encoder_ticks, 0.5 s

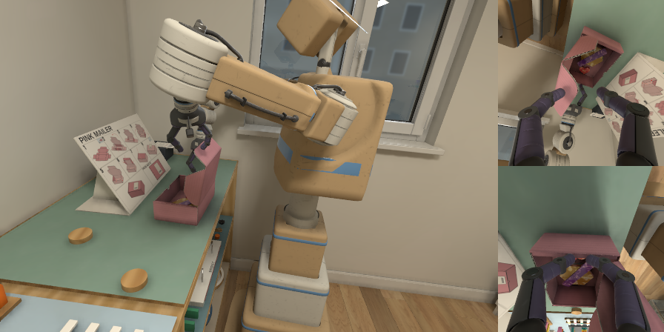R joints 94 16 -107 87 -60 8 -19, 419 -97 97, 1 24 -97, -100 -2 -1, 16, tips 0 -17 143, 0 15 144. L joints 110 39 -89 116 -66 19 22, 372 120 287, 9 -46 -88, 90 41 -12, 50, tips 0 33 145, 0 -33 147. Torso joints 559. Base. Camera 114 813 530, 11 -92 -37, -99 -15 8
3112,2235,827,3033,1363,2137,1827,16,0,-17,143,0,15,144,3303,2493,1039,3366,1293,2263,2294,50,0,33,145,0,-33,147,559,0,0,2048

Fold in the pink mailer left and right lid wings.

3104,2228,822,3022,1366,2140,1821,26,0,-21,146,0,21,146,3155,2777,1039,3577,1416,2110,2507,49,0,33,145,0,-32,147,559,0,0,2048
